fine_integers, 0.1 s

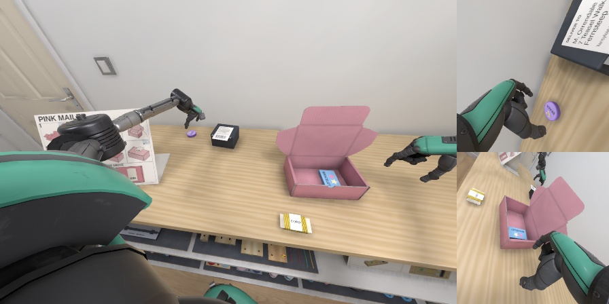R 648 -189 138, 6 9 -99, 10 99 9, 46, tips 15 5 125, 15 89 126, 6 43 74, -10 41 66, -21 39 59. L 575 641 90, -6 46 -89, -100 -9 2, 48, tips 15 -3 124, 15 -90 125, 6 -43 75, -10 -40 66, -21 -39 59. Base. Head 35 37. Camera 109 50 495, 60 46 -65, 57 -82 -5
64762,-18857,13772,1549,30812,1363,4620,1510,480,12454,1519,8859,12558,625,4341,7398,-1014,4057,6564,-2114,3939,5932,57528,64132,9007,-20533,18801,5204,4831,1475,-347,12432,1524,-9023,12532,628,-4333,7452,-977,-3992,6599,-2102,-3947,5935,0,0,0,6147,6408

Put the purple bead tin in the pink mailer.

64767,-18869,13753,1548,30821,1370,4620,1508,431,12453,1527,8908,12551,625,4394,7346,-1017,4057,6578,-2151,3938,5867,58247,67002,7600,-21039,17765,5504,4794,1473,-357,12434,1528,-9041,12531,627,-4331,7441,-984,-3995,6560,-2164,-3949,5973,-1,-2,-1,6121,6413
